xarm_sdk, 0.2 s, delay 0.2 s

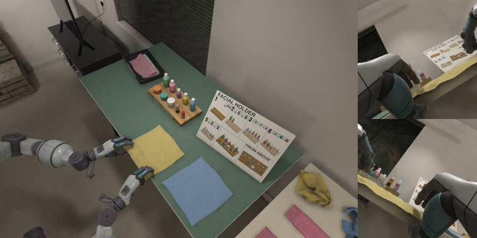R 817 -109 3, 81 14 -57, 56 9 82, 50, tips 21 27 153, 30 97 155, 6 99 154. L 821 97 2, 81 -15 -57, -56 10 -82, 53, tips 22 -28 153, 30 -103 155, 6 -101 154. Base. Camera 690 -558 1054, 37 48 -80, 79 -61 -1
right.set_servo_cartesian([817.0, -108.8, 2.5, 124.7, 0.0, 99.6])
right.set_gripper_position(359)
right.move_thumb(21.4, 27.1, 153.1)
right.move_index(29.7, 96.8, 154.8)
right.move_middle(5.7, 98.7, 154.4)
left.set_servo_cartesian([820.5, 97.0, 2.0, -124.8, 0.0, -100.3])
left.set_gripper_position(379)
left.move_thumb(21.5, -28.4, 152.9)
left.move_index(30.0, -102.8, 154.7)
left.move_middle(5.9, -100.9, 154.4)
base.move(0.0, 0.0, 0.0)

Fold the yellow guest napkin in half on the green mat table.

right.set_servo_cartesian([818.0, -108.6, 2.7, 123.0, 0.4, 99.7])
right.set_gripper_position(263)
right.move_thumb(21.5, 30.1, 153.0)
right.move_index(29.7, 85.7, 154.8)
right.move_middle(5.7, 86.8, 154.4)
left.set_servo_cartesian([822.3, 96.6, 0.8, -123.3, 0.0, -100.3])
left.set_gripper_position(260)
left.move_thumb(21.4, -30.6, 153.2)
left.move_index(30.0, -88.2, 154.6)
left.move_middle(6.0, -87.1, 154.3)
base.move(-0.2, 0.0, 0.0)
